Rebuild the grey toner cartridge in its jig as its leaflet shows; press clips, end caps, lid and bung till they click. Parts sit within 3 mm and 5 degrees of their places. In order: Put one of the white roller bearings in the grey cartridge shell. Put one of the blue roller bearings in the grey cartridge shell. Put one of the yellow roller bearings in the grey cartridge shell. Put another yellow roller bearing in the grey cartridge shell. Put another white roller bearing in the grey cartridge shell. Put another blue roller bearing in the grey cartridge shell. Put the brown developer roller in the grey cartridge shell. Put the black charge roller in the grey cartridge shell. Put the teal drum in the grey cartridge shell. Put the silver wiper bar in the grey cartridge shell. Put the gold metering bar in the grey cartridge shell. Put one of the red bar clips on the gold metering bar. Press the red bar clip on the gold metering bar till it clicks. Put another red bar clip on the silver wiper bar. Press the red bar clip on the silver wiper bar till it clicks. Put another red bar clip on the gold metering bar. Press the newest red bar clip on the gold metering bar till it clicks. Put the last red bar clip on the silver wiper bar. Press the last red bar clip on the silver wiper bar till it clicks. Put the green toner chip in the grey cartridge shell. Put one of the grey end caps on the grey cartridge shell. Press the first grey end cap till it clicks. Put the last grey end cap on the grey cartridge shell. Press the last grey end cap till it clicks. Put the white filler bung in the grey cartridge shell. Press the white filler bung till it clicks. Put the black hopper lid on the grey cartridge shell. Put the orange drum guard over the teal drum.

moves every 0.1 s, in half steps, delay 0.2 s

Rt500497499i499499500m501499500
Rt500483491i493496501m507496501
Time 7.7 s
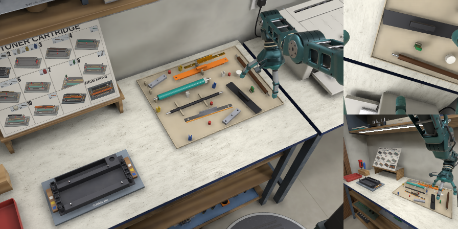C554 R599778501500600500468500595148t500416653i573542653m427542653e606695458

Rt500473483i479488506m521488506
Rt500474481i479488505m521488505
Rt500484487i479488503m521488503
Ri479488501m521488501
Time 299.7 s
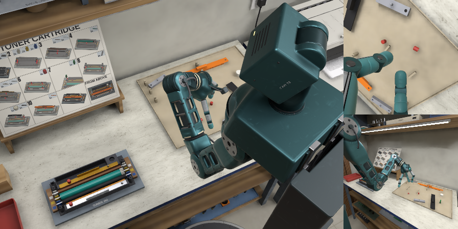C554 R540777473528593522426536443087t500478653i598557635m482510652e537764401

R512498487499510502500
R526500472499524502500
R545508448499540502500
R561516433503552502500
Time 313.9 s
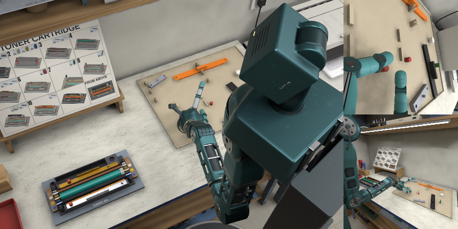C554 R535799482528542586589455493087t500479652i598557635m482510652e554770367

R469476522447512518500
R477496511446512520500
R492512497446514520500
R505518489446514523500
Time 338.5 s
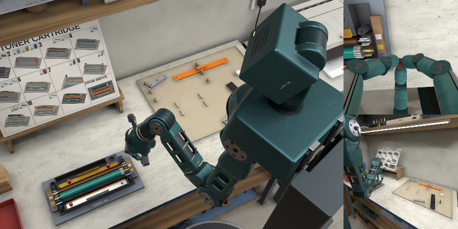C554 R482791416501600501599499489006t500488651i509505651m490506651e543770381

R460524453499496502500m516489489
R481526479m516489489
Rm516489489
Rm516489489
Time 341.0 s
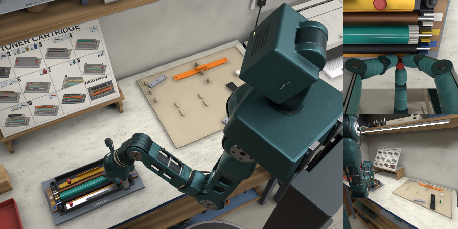C554 R468799401500600501600500494010t500486652i511506652m488507652e541770378

hold
hold
hold
R500498500
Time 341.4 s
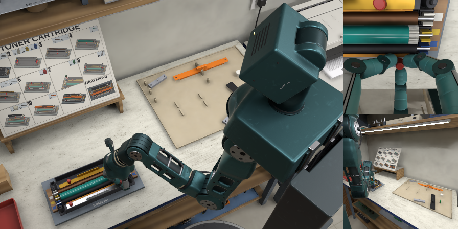C554 R468799401500600501600500494011t500485652i511506651m487507652e541770378

R500492500
R500486500i502501501
R500482500t500499500i503502501m499501500
R500482500m498501500
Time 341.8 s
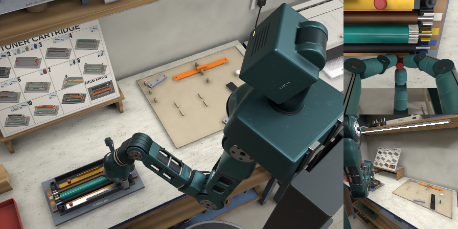C554 R468798401500600501600500494011t500485652i511506651m487507652e541770378

R500484500t500498501i502501501
R500492500m499501501
Ri501501501
hold
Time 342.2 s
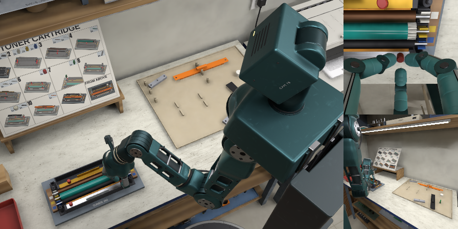C554 R468794401500600501600500494016t500483652i514508652m486508652e539769378

hold
Rt500505500i496497500m505497500
hold
Rt500506500i495497500m505497500
Rt500505500i495497500m505497500
Rt500505500i495497500m505497500
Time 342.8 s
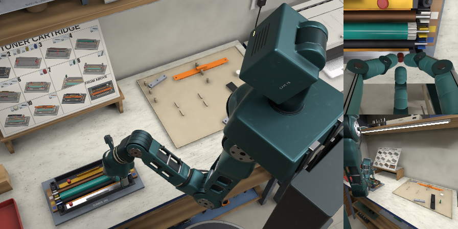C554 R468794401500600501600500494009t500487653i511507653m489506653e539769379

Rt500506500i495497500m505497500
Rt500504498i495497497m505497497
R498502499t500515492i482489488m519489487
R498504499t500525483i469482474m531482473
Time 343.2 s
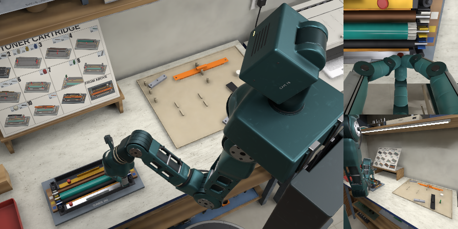C554 R468794401500600501600500494000t500492654i508504654m493504654e539769379

R498508499t500532477i462478463m538478462
R501512498t500531477
R501514498i464479464m537479463
R500514500t500527481i467481470m534481469
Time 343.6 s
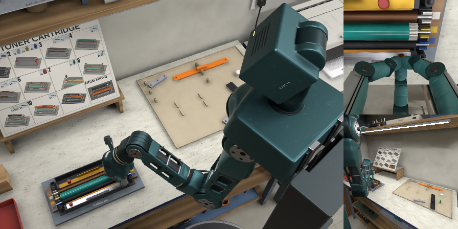C554 R467795400500600501600500494000t500494652i505503652m495503652e539769378

Rt500524485i471483476m530483475
R500514500t500520488i475486481m525485480
Rt500516491i480488486m521488485
Rt500512494i485491491m516491490
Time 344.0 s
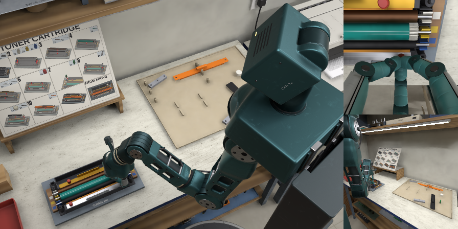C554 R467796400499600501600501494000t500494652i505503652m495503652e539769378

R500512500t500508496i490494495m511494494
R500506500t500507497i492495496m509495495
R500502500t500508496i491495495m511494494
R502498501t500509495i490494494m512493493
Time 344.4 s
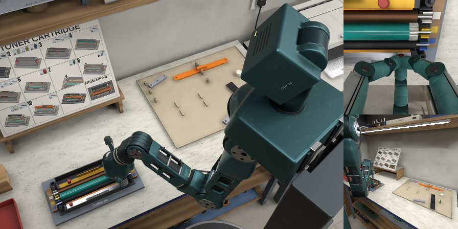C554 R467795400499600501600501494000t500493653i505503652m494504653e539769378

R502496501t500510495i488493493m513492492
Rt500511494i487492492m514492491
Rt500512494i486492491m515491490
R500498500t500512493i485491490m516491489
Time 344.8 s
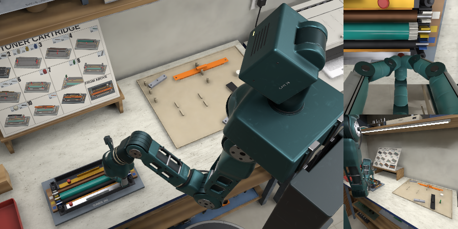C554 R467795400500600501600500494000t500493653i506504653m494504653e539769378

Rt500513493i484491489m517490489
Rt500489498i509505500m491505500
Rt500488499
Rt500472507i509505500m491505500
Rt500470506i508505500m491505500
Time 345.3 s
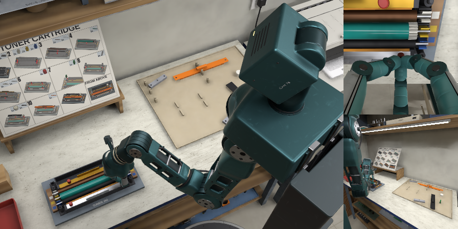C554 R467795400500600501600500494003t500489651i508505652m492505652e539769378

Rt500470504
Rt500469500
Rt500469497
Rt500469494
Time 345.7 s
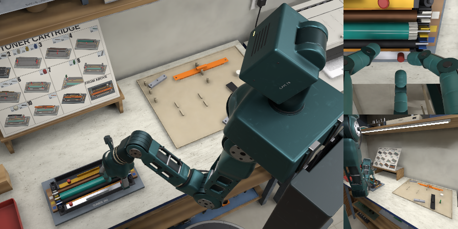C554 R467795400500600501600500494038t500457658i517510652m483510652e539769378

Rt500470490
Rt500471487
Rt500473485
Rt500481488
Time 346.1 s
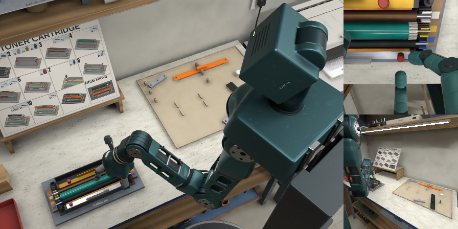C554 R467795400500600501600500494070t500413650i518511652m481511652e539769378

Rt500488492
R503496502t500492495
R507486507t500493495
R520480520500502500500t500493494
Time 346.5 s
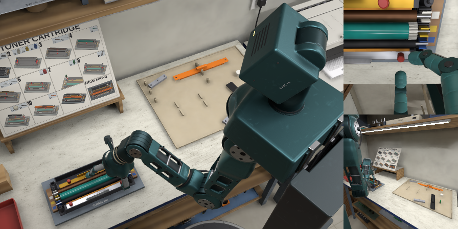C554 R467795400500600501600500494086t500389637i518511652m481511652e539769378

R541478539500504500500t500493493
R563486560500506500500t500494494
R578494576500508500500
R585498584500510497500
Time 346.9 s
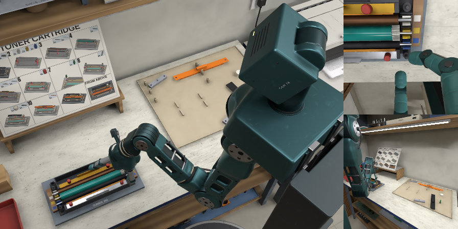C554 R474791406500600501600500492091t500382631i518511652m481511652e540769379

R588500586500512497500
R588500586501514498500
R587502585501514498500
R587502588501514498500
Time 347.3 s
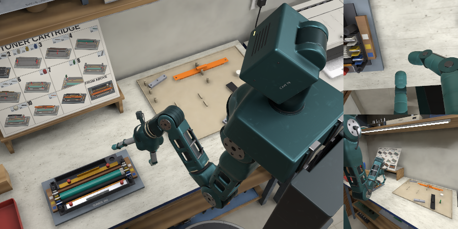C554 R493790424500600500599500484092t500379628i518511652m481511652e546770380

R586500589501516498500
R586500589501520498500
R587500588500520497500
R589500589501520498500
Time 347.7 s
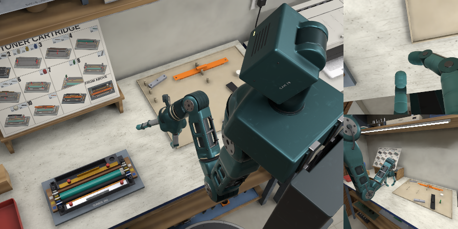C554 R509790439499600500597501475092t500379628i518511652m481511652e547770384

R586500589501522498500
R586500589501524498500
R587500588501526498500
R587500588501526498500
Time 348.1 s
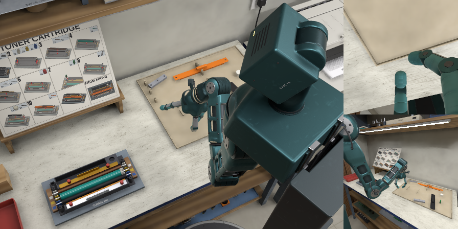C554 R531790460500600500591500458092t500379628i518511652m481511652e550768395

R587500588501526498500
R587500588501528498500
R588500586501530498500
R589500585501530498500
